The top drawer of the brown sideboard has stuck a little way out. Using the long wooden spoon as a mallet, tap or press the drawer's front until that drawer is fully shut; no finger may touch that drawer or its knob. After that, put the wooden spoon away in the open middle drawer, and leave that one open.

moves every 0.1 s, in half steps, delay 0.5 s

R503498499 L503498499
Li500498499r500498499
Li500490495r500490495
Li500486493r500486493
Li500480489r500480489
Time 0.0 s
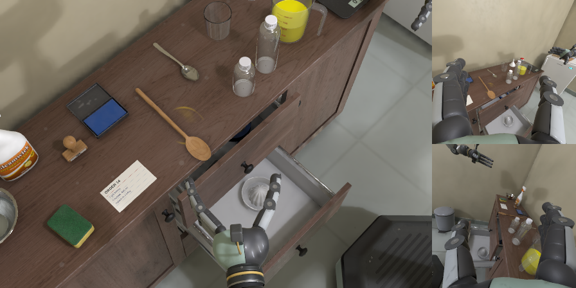C564 R601731455417507444446461575126t500425645i523574647m500574647r477574647e718760459 L504711329490507599599497511126t500576645i523426647m500426647r477426647e575665246

Li500485491r500485491
Li500487491r500487491
Li500491492r500491492
hold
Li500496497r500496497
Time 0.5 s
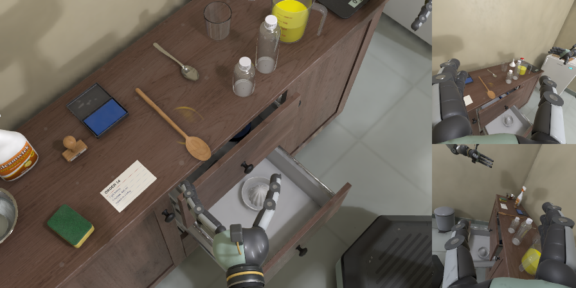C564 R601731455417507444446461575126t500425645i523574647m500574647r477574647e718760460 L504711329489507599599497511126t500576645i523416642m500426647r477416642e575665246

L501504503498498499500t500496500m500504500
L498514506498496496500t500493500m500508500
L491534513496490492500t500490500m500510500
L482556524493482488500t500489500m500510500
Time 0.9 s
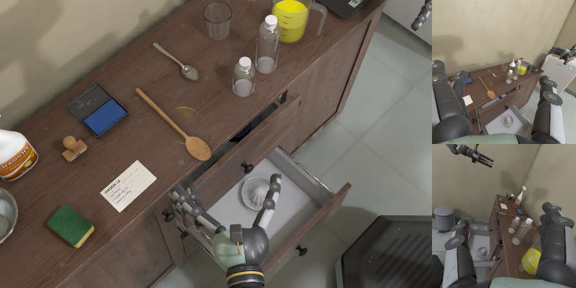C564 R601731455417507444446461575126t500425645i523574647m500574647r477574647e718760460 L504711329489507599599497511126t500576645i523400631m500426647r477400631e575665246

L475572531492476483500t500490500m500510500
L471582536492472480500t500492500m500511500
L469584540493470478500t500494500m500511500
L469582540495468478500t500494500m500511500
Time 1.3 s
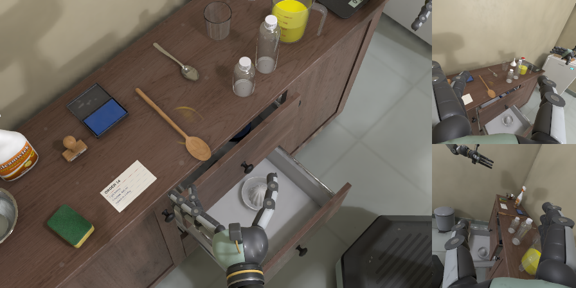C564 R601731455417507444446461575126t500425645i523574647m500574647r477574647e718760460 L503713330487508599599495513121t500571645i523397629m500432647r477397629e574665247

L469578540498468477500t500494499m500511498
L470574538501468477500t500493499m500511493
L470568538503468478500t500492499m500511489e460544507
L472562539503468478500t500491499m500511486
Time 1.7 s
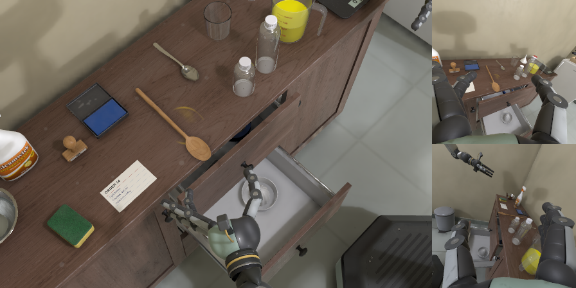C564 R601731455417507444446461575126t500425645i523574647m500574647r477574647e718760460 L496730338471516594594483531098t500560646i523397629m500445647r477397629e569665250

L472556539504468476500t500491497m500510490
L473550537506468476500t500491493m500510494
L474544536508470477500t500491490m500509498
L474540536510470478500t500490487m500503499
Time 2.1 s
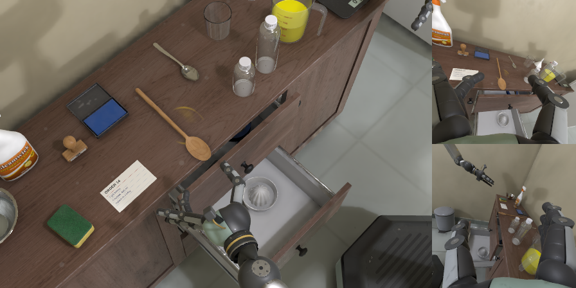C564 R601731455417507444446461575126t500425645i523574647m500574647r477574647e718760460 L488747346454523586580468551076t500553645i523397629m500459643r477397629e561673252

L474534536510470478500t500490490m500504500
L477530535511470476500t500491493
L478522533511472476500t500492497
L479518532511472479500t500494500
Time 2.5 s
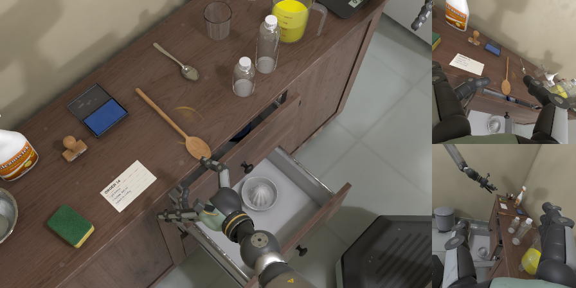C564 R601731455417507444446461575126t500425645i523574647m500574647r477574647e718760459 L481761356439530573556451567050t500541640i523397629m500473631r477397629e552689252

L481516533513472477500t500503503m500504499
L482514534513472477500t500497501m500501500
L484510535513472477500
L486508536513472477500m500499500
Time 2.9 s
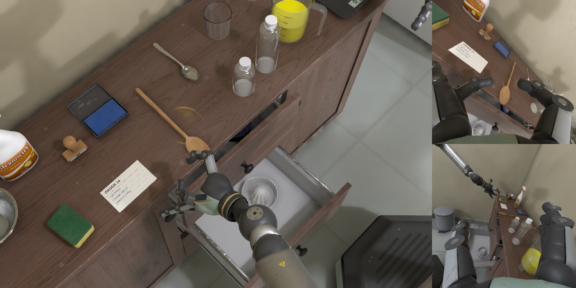C564 R601731455417507444446461575126t500425645i523574647m500574647r477574647e718760459 L474768363430536562531437572035t500529628i523397629m500476631r477397629e549713250

L487506534514472478500m500499500
L487504534516472479500
L490504534515470481500
L490504534515470481500
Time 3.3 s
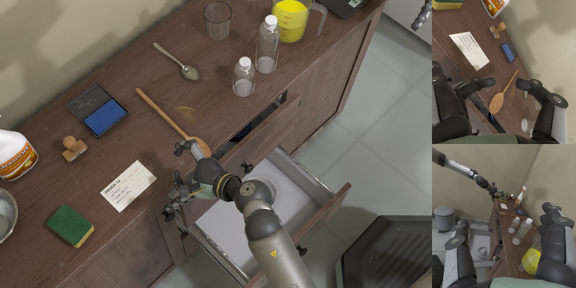C564 R601731455417507444446461575126t500425645i523574647m500574647r477574647e718760459 L470771369425542551507428569032t500528630i523397629m500478630r477397629e549737255

L491504535515470481500
L492502533515470481500
L494502532517470482500
L494502532517470482500
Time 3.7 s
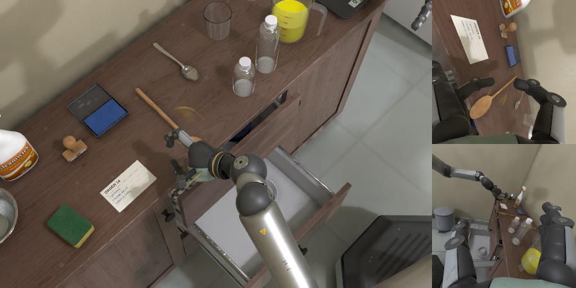C564 R601731455417507444446461575126t500425645i523574647m500574647r477574647e718760459 L467773377423549541481422559030t500525629i523397629m500478630r477397629e547753271

L496504531517470482500
L498504532517470482500
L497502529517470482500
L500502529518470480500
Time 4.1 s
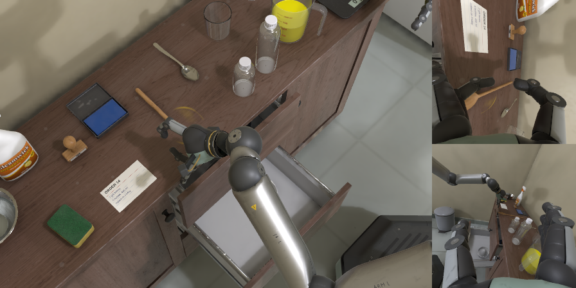C564 R601731455417507444446461575126t500425645i523574647m500574647r477574647e718760459 L464775384423557529458420544030t500525629i523397629m500477630r477397629e546763289

L502502525516472479500
L502504525516472479500
L504504524516472479500
L505504522514472478500
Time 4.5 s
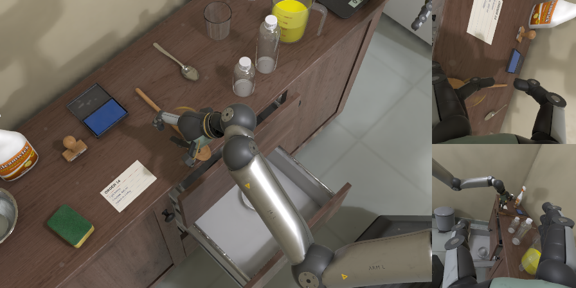C564 R601731455417507444446461575126t500425645i523574647m500574647r477574647e718760459 L463776391426564520439424522030t500525629i523397629m500477630r477397629e547767306

L507504519513472477500
L508506520513472477500
L508506517513474477500
L508506513512474474500
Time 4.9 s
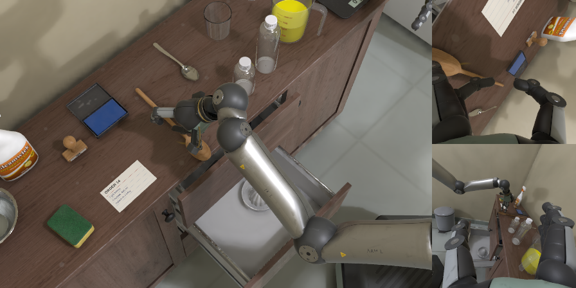C564 R601731455417507444446461575126t500425645i523574647m500574647r477574647e718760459 L463778397434574514426433498030t500525629i523397629m500477630r477397629e549767321

L510508511510474473500
L510510511510474473500
L511512509510476473500
L511514509509476472500
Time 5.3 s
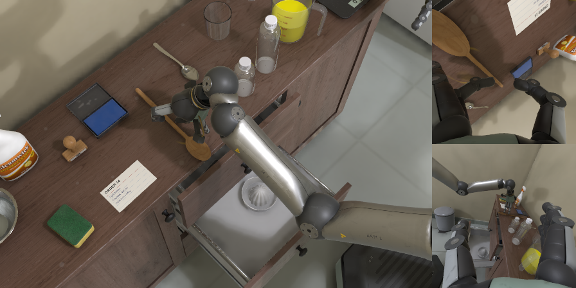C564 R601731455417507444446461575126t500425645i523574647m500574647r477574647e718760459 L465780402445583509418449476030t500525629i523397629m500477630r477397629e550764333

L512518508507476471500
L511522505507476471500
L509528504506478473500
L511534505503480473500
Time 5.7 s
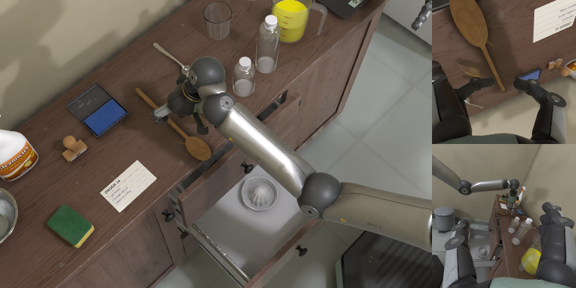C564 R601731455417507444446461575126t500425645i523574647m500574647r477574647e718760459 L467782405462592507416468456030t500525629i523397629m500477630r477397629e551759342

L511540502503484478500
L510544499503488485500
L507540497501492491500
L504526498501496496500
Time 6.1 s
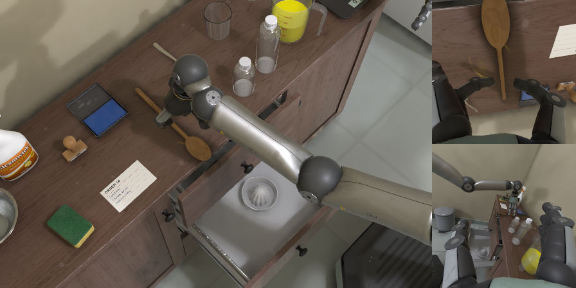C564 R601731455417507444446461575126t500425645i523574647m500574647r477574647e718760459 L469787406482598507421490440030t500525629i523397629m500477630r477397629e550751349

L502512497
hold
hold
hold
